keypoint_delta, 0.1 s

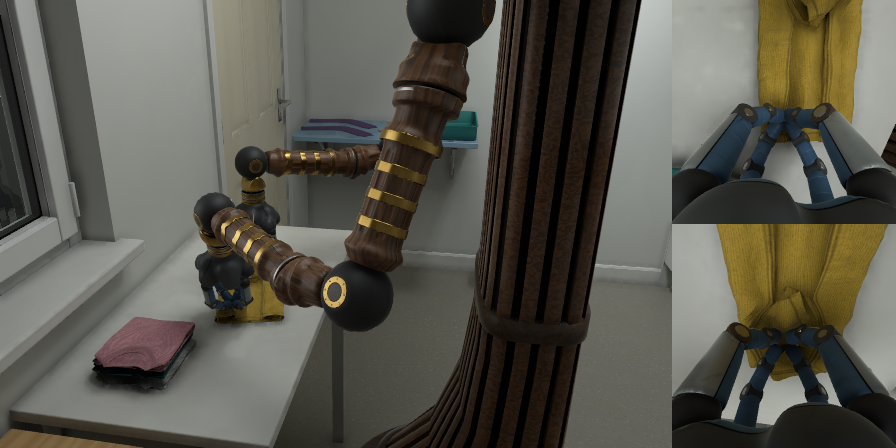R -214 698 1416, 0 100 0, -78 0 62, 16, tips 0 -18 178, 16 0 177, 0 18 178, -18 0 178. L -245 684 1197, -1 93 38, 64 -29 72, 4, tips 0 11 177, 11 0 176, 1 -12 176, -12 1 176. Base. Camera 1521, 0 38 92, 100 1 0

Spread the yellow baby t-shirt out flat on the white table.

R500501500503500497496500502t500499500i502500501m500501501r499500501 L503500500497501497503498504t500494497i491500495m498509495r510499494 B500500500
